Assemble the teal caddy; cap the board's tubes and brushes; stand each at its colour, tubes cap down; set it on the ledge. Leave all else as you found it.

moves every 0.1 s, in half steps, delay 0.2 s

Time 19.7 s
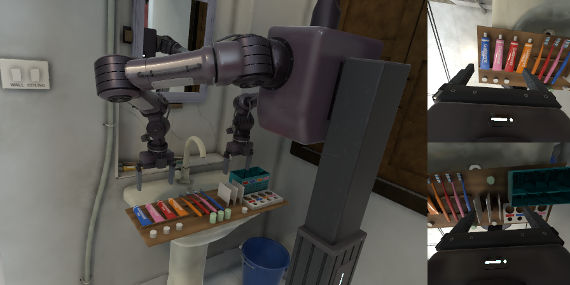C519 R534622529500600500581500558110e597527557 L458623480500600500581500558110e445523414

L502498499500500500460
R503500498500500500460 L502498499500500500460
R502498499500500500460 L503498500500500500460
R502498499500500500460
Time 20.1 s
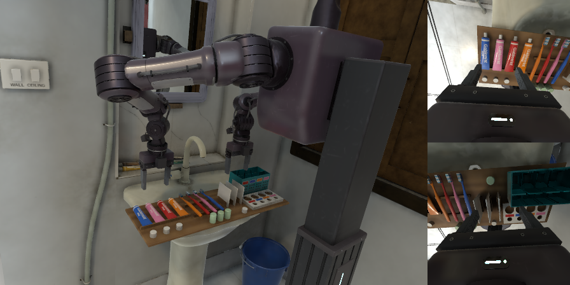C519 R534622530500600500581500558077e597527557 L458623480500600500581500558063e445523414

R502498499501500502460
R503498498501500502471
R504500499500500500500 L503498498
R503500500
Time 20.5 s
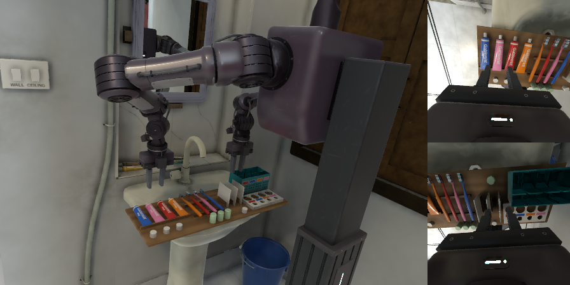C519 R534622529500600500581500558020e597527557 L458623480500600500581500558036e445523414

hold
R503500498
R505506494500502500500
R508514491500504500500
R510530490
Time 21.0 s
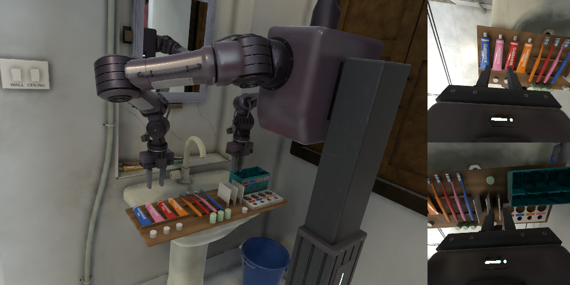C519 R534622529500600500581500558019e597528557 L458623480500600500581500558036e445523414

R510546493501502502500
R506552495
R503546498
R502530499
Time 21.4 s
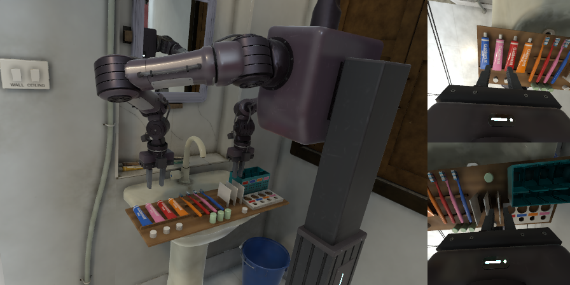C519 R536630528500600500583500556019e597532555 L458623480500600500581500558036e445523414

R503514500
R503504500
R502500499
hold
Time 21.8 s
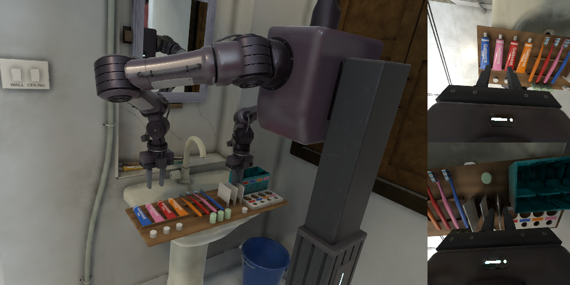C519 R536636528500600500583500556019e597534554 L458623480500600500581500558036e445523414

R502498499500500500481
hold
hold
hold
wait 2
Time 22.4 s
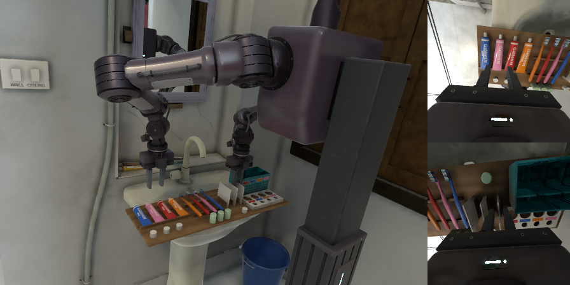C519 R536636527500600500583500556011e597534554 L458623480500600500581500558036e445523414

hold
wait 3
R504500499 L503498500
R507498500
L504498499
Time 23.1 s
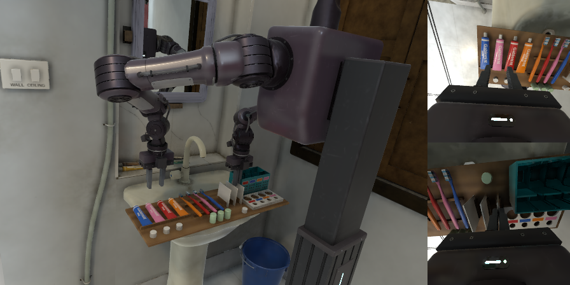C519 R536636527500600500583500556003e597534554 L458623480500600500581500558036e445523414

L504498499
hold
hold
R506492501
R506480501
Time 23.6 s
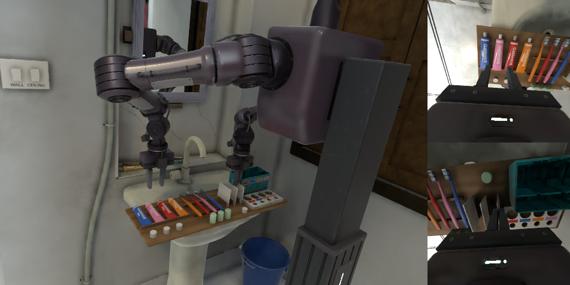C519 R536636527499600500583501556003e598534554 L458623480500600500581500558036e445523414

R504460502
R504438502
R509420508e507454517
R515410514e509426523
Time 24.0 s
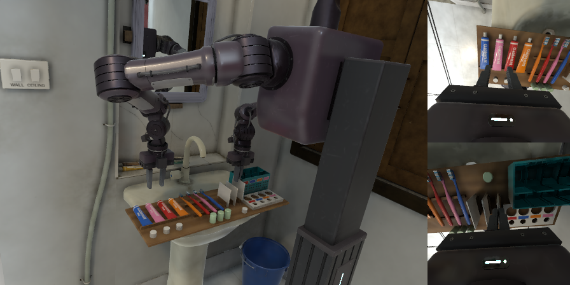C519 R536628528500600500583500556003e599531556 L458623480500600500581500558036e445523414

R532416534501500502500e528414521
R549428556504500502500e562426517
R565448574506500505500e591452505
R577470588509500506500e605472495
